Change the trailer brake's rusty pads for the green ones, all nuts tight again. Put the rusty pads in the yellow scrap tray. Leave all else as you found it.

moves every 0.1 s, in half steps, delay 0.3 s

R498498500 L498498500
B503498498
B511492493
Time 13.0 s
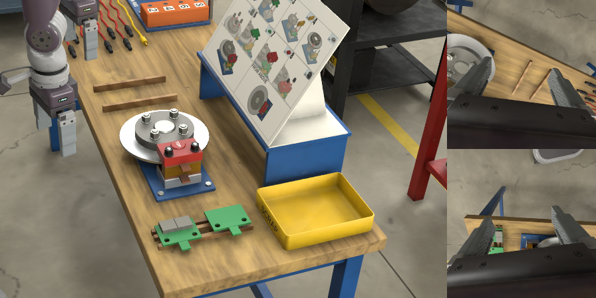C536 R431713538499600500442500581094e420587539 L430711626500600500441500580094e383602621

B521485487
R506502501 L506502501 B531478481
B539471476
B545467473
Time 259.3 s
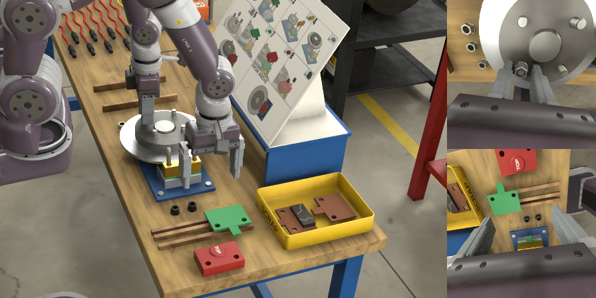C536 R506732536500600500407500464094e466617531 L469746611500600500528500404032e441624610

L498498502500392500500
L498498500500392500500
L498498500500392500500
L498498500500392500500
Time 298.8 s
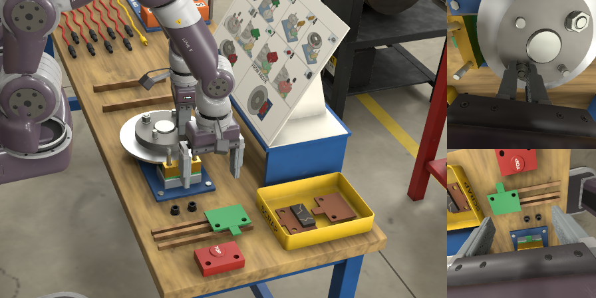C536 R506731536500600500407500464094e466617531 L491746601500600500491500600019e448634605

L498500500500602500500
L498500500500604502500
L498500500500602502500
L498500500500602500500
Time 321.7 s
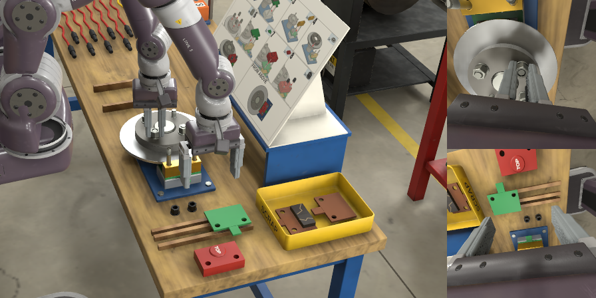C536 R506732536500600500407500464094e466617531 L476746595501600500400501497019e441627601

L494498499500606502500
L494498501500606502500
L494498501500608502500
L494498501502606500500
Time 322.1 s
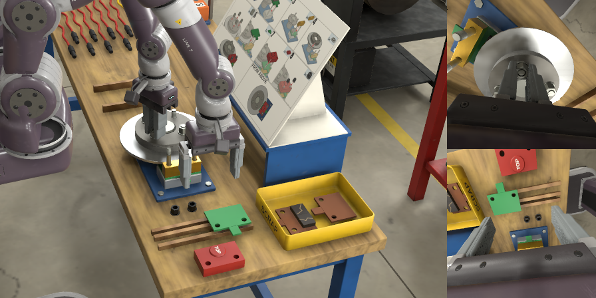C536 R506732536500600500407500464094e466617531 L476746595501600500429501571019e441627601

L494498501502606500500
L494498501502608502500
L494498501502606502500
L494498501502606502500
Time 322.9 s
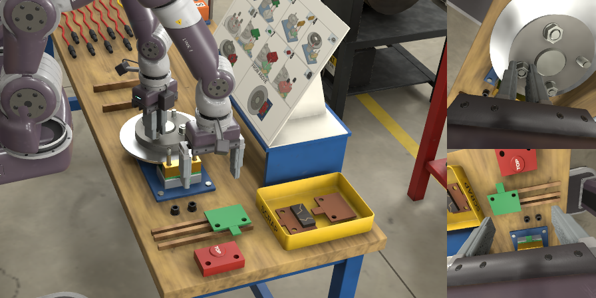C536 R506732536500600500407500464094e466617531 L476746595501600500573500568019e441627601

L495498503502606500500
L495498503502606500500
L495498503500606500500
L497498504500606500500
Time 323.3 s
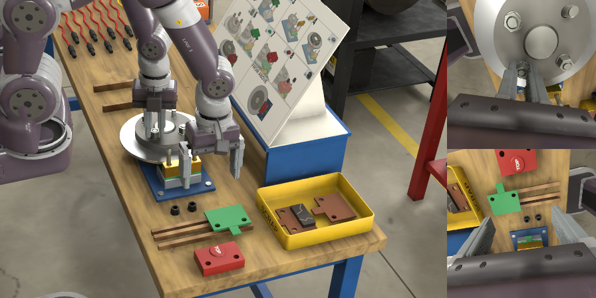C536 R506732536500600500407500464094e466617531 L476746595500600500600500494019e441627601

L497498504502608500500
L498498502502606500500
L498498502500598500513
L498498502500560500500
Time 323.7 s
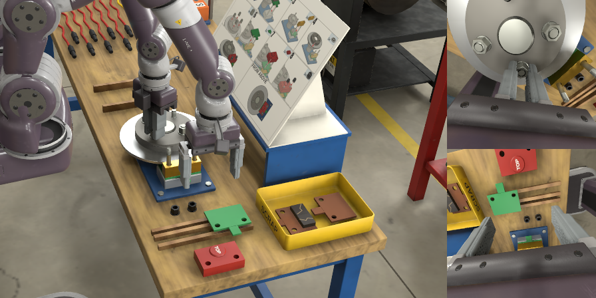C536 R506732536500600500407500464094e466617531 L476746595500600499565500424019e442627601

L498498502500510500500
L498498502500454500500
L498498502500412500500
L498498500500394500500
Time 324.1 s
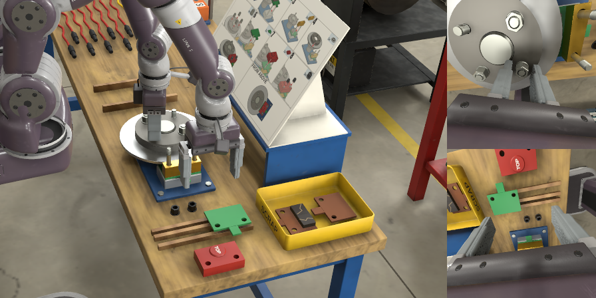C536 R506732536500600500407500464094e466617531 L476746595500600500505500400032e442627601

L498500500500392500500
L498500502500392500500
L498498502502392500500
L498498500502392500500
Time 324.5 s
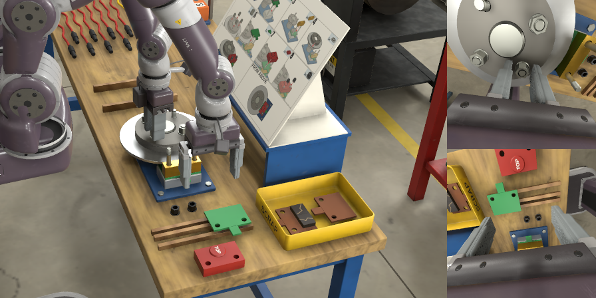C536 R506732536500600500407500464094e466617531 L476746595500600500557500418032e442627601

L498498500500392498500
L498498502500390498500
L496498501500392500500
L496500499500392500500
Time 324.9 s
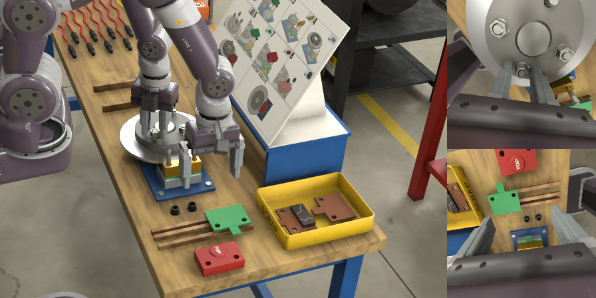C536 R506732536500600500407500464094e466617531 L476746595500600500599500486032e442628601

L498500500500392500500
L498498502500392500500
L498498502500390500500
L498498500500392498500
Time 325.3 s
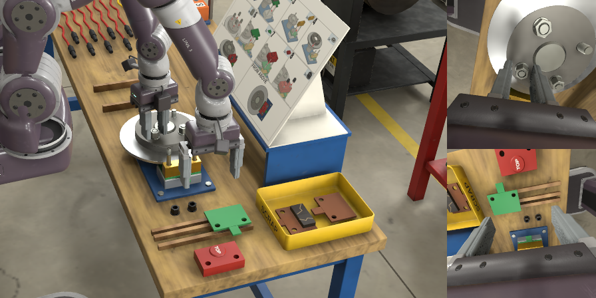C536 R506731536500600500407500464094e466617531 L475746595500600500576500565032e441627601

L498498500500392498500
L498498502498392500500
L498498502498392500500
L498500502500392500500
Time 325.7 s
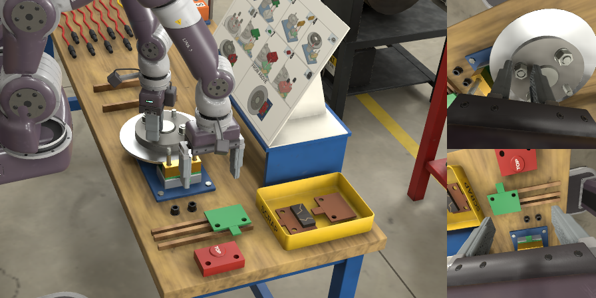C536 R506732536500600500407500464094e466617531 L476746595500600501503499600032e441628601

L498500500500392500500
L498498500500392498500
L496498499500390498500
L496498501500392500500
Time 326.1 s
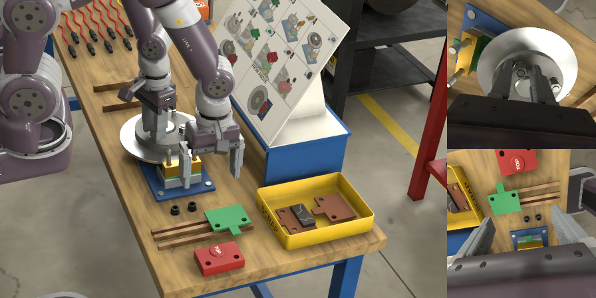C536 R506731536500600500407500464094e466617531 L476746595500600500428500570032e442628601

L498498502500396500500
L498498500500418498500
L498498500500444498469
L498498502500468500500
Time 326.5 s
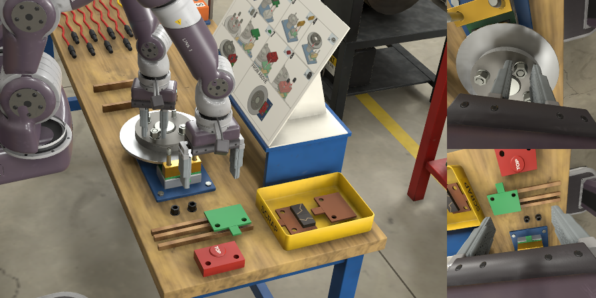C536 R506731536500600500407500464094e466617531 L475746595500600500400500493032e441628601

L498498502500488500500
hold
hold
hold
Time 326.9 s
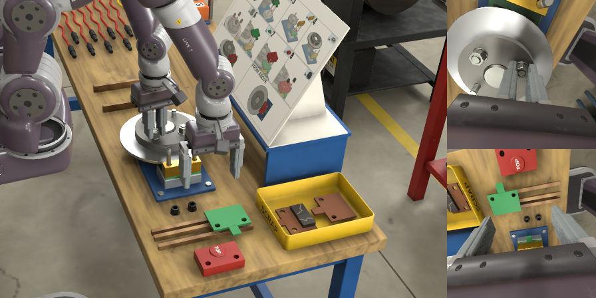C536 R506732536500600500407500464094e466617531 L476746595500600500414500448019e441628601

hold
L496498501500546500500
L496498501500590500500
L496498501500604500500
L496498501500606500500
L496498501500606500500
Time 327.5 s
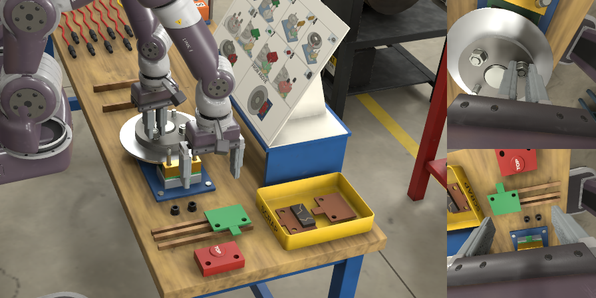C536 R506732536500600500407500464094e466617531 L476746595500600500408500460019e441627601

L496498501500606500500
L496498501500604500500
L496500501500606500500
L496500501500606502500
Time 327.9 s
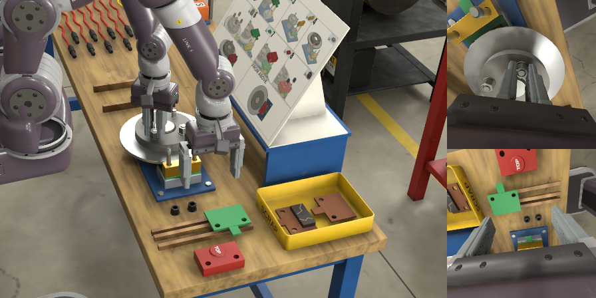C536 R506732536500600500407500464094e466617531 L476746595501600500408500538019e441627601

L496500501500606502500
L496500501500606500500
L496500501502604500500
L496500501502604500500
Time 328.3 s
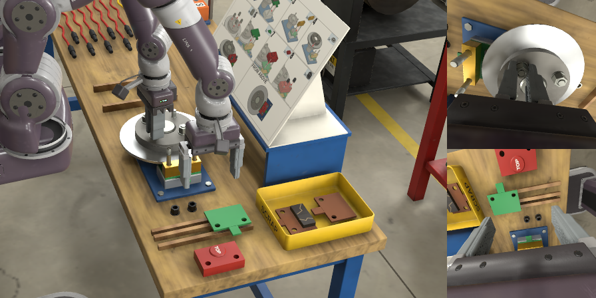C536 R506731536500600500407500464094e466617531 L476746595501600500463500593019e442628601

L496498501502602500500
L496498501502604500500
L496498501502604500500
L496498501502604500500
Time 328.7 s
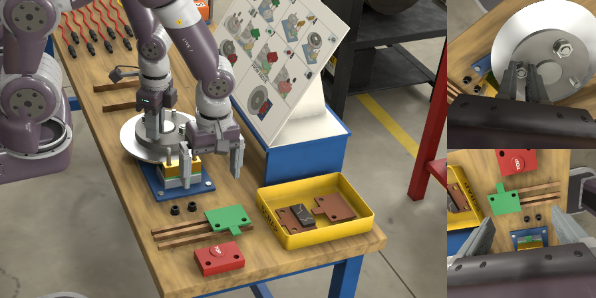C536 R506732536500600500407500464094e466617531 L476746595501600500542500591019e442628601

L496498501500604500500
L496500501500604500500
L496500501502604500500
L496500501502604500500
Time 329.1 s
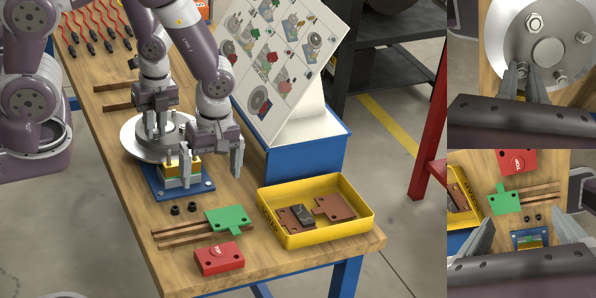C536 R506732536500600500407500464094e466617531 L476746595500600500594500533019e442628601

L496500501500604500500
L496500501500604500500
L496500501500606500500
L496500501500604500500
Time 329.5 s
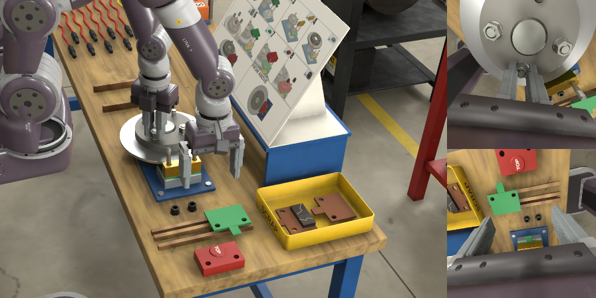C536 R506732536500600500407500464094e466617531 L476746595500600500589500455019e442628601

L496500501500596500513
L496498501500560500500
L498498502500510500500
L500498502500454500500
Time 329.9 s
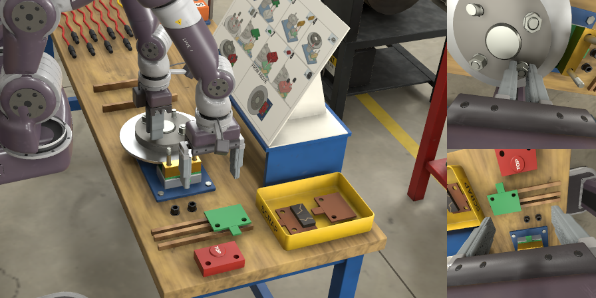C536 R506732536500600500407500464094e466617531 L476746595500600500529500404019e442628601

L500498500500412500500
L498498500500396500500
L498498500500394500500
L498498502500394500500
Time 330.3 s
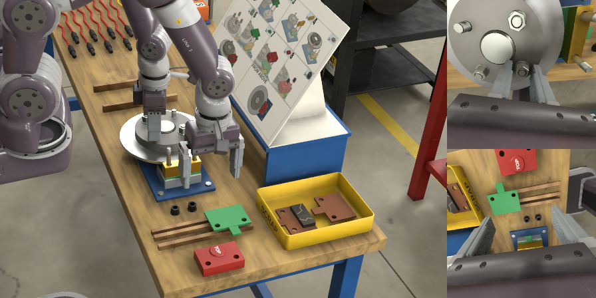C536 R506731536500600500407500464094e466617531 L475746595500600500519500402032e442628601

L498498502500394500500
L498500500502394500500
L498500500502396500500
L498498500500396498500
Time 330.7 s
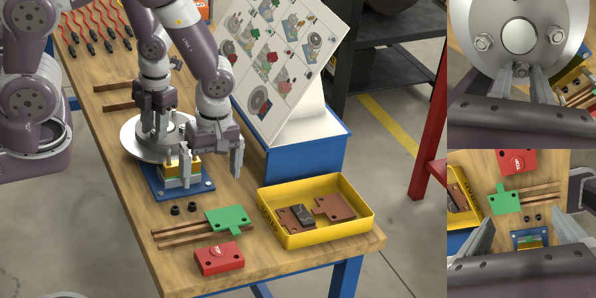C536 R506731536500600500407500464094e466617531 L476746595500600499584500445032e442628601

L498498502500394498500
L498498502500394500500
L498498502500394500500
L498498500500396500500
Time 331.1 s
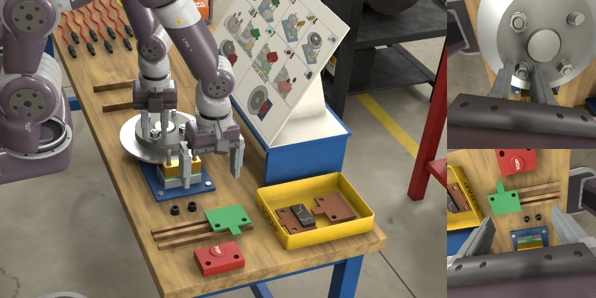C536 R506732536500600500407500464094e466617531 L476746595500600500597500523032e442628601

L498498500500396500500
L498500502500396500500
L498500502498394498500
L496498499500394498500
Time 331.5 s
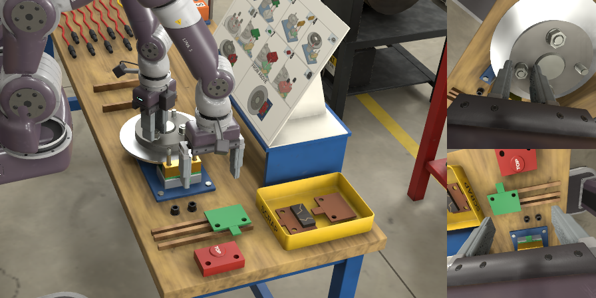C536 R506731536500600500407500464094e466617531 L476746595500600500558500582032e442628601

L496498499500396500500
L498498502500394500500
L498498502500400500500
L498498500500430498500
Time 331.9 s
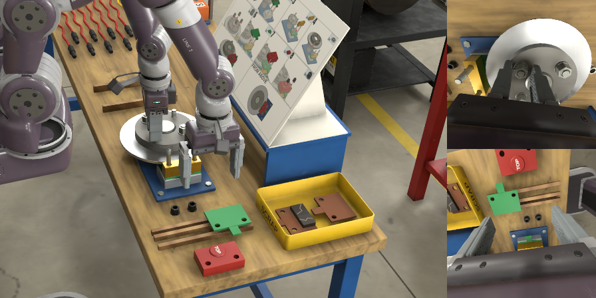C536 R506732536500600500407500464094e466617531 L475746595500600500471500596032e442628601

L498500500500464498469
L498500502498484500500
L498498502498492500500
hold
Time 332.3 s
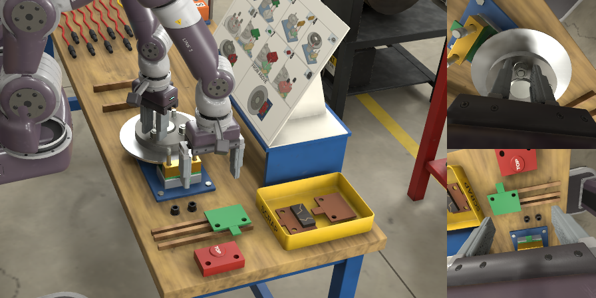C536 R506732536500600500407500464094e466617531 L476746595500600500416500555032e442628601

hold
hold
hold
L496498501500548500500
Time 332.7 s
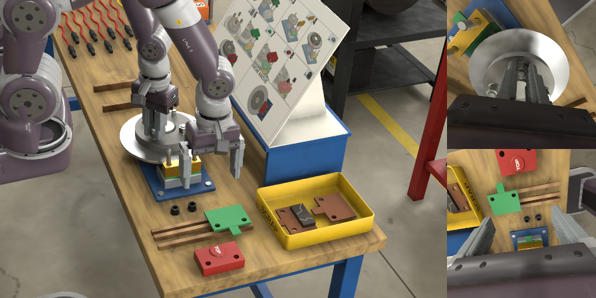C536 R506732536500600500407500464094e466617531 L476746595500600500412500547019e442628601

L496498501500594500500
L496498501500606500500
L496498501500606500500
L496498501500608500500
L496498501500608500500
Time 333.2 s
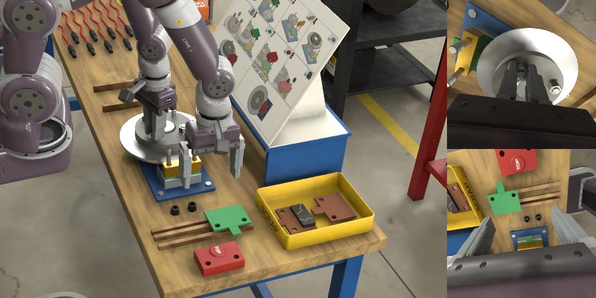C536 R506732536500600500407500464094e466617531 L476746595500600500434500575019e442628601

L496498501500606500500
L496498501500606500500
L496498501500608500500
L496498501502608500500
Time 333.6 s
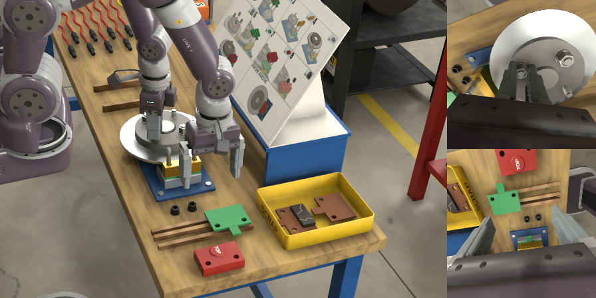C536 R506732536500600500407500464094e466617531 L476746595500600500510500599019e442628601

L496498501502606500500
L496498501500602500500
L496498501500576500500
L496498501500544500500
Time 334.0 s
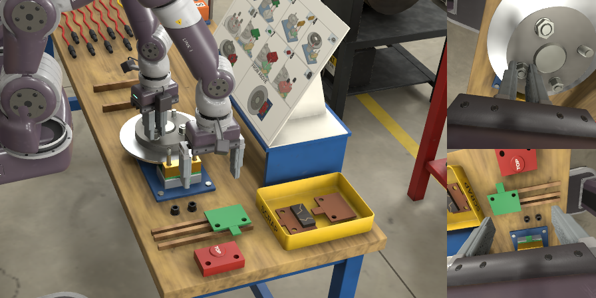C536 R506732536500600500407500464094e466617531 L476746595500600500580500560019e442628601

L496498501500532500500
L496498501500530500500
L496498501500530500500
L496498501500530500500
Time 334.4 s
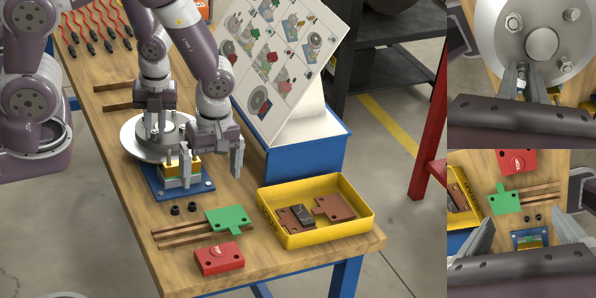C536 R506732536500600500407500464094e466617531 L476746595500600500600500503019e442628601

L496498501500530500500
L496498501500530500500
L498498502500492500500
hold
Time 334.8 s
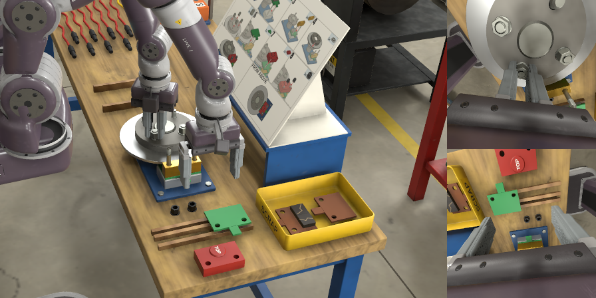C536 R506732536500600500407500464094e466617531 L476746595500600500598500481019e442628601

hold
hold
hold
L498498502500494500513
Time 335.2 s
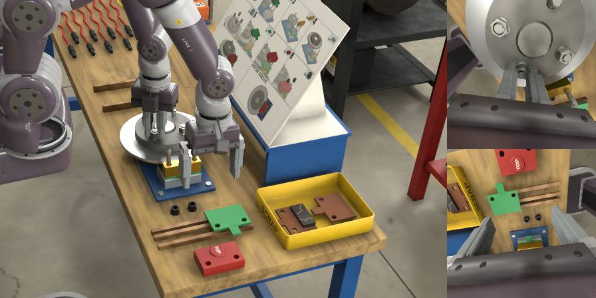C536 R506732536500600500407500464094e466617531 L476746595500600500598500480019e442628601

hold
L498498500500496500500
hold
hold
hold
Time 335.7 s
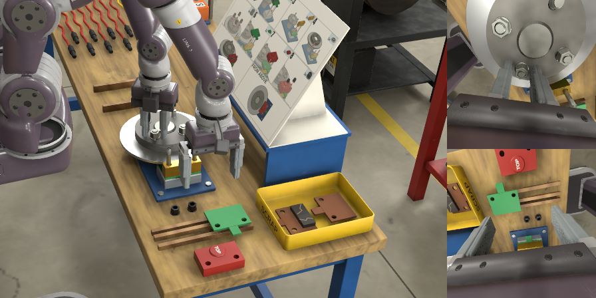C536 R506731536500600500407500464094e466617531 L476746595500600500598500483032e442628601

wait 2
L498486502
L495474503500496500500
L494460515500476500500
L493452531500454500500
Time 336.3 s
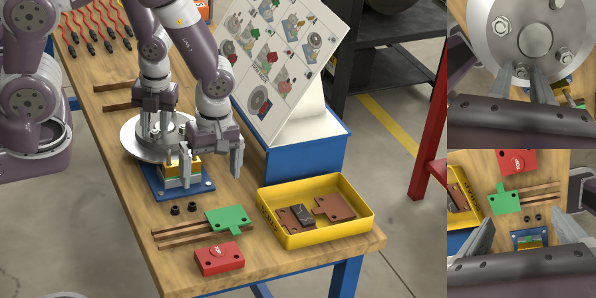C536 R506732536500600500407500464094e466617531 L476746595500600500599500483032e442628601

L492462555500430500500
L489478575500410500500
L486494583500402500500
L486504585500402500500
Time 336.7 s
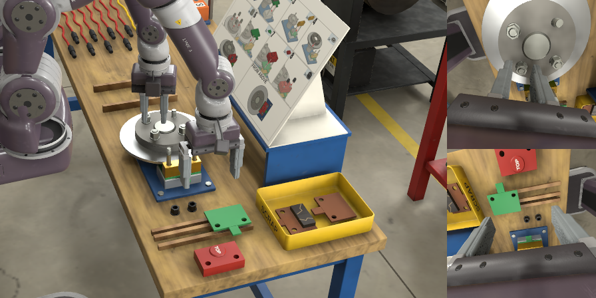C536 R506732536500600500407500464094e466617531 L475737600501600500600500508032e437622604

L486512585502402500500
L486520585502402502500
L486528581502404502500
L489536577502402500500
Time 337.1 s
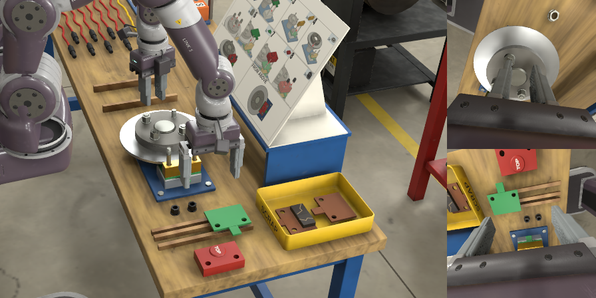C536 R506731536500600500407500464094e466617531 L473737618501600499568500574032e435620614

L491544563502410500500
L491546547502420500500
L494536527502442498500
L496524514502464498500
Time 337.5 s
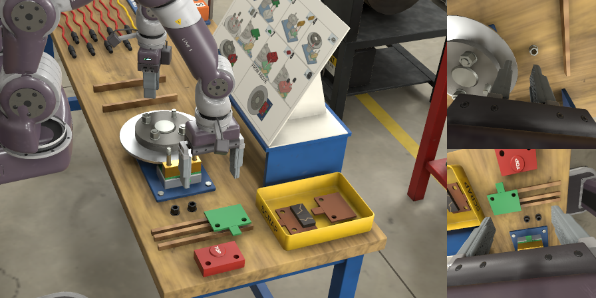C536 R506731536500600500407500464094e466617531 L470744635500600499500501600032e437624625

L497512506502484500500
L498504502
hold
hold
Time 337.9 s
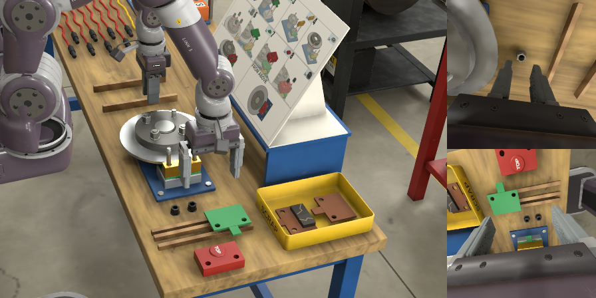C536 R506731536500600500407500464094e466617531 L469751641500600500464501593032e441630630

L498512500
L500528500
L500546500
L498558500
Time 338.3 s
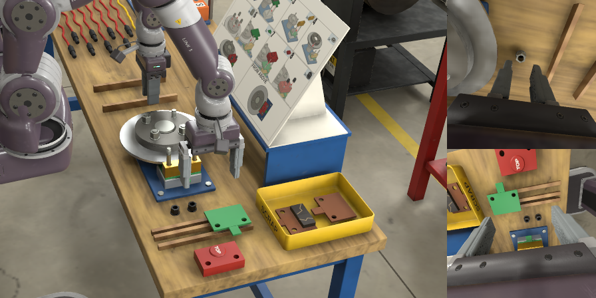C536 R506731536500600500407500464094e466617531 L469751641500600500462500593032e441631630

L498548500
L498532500
L498516500
L498504500
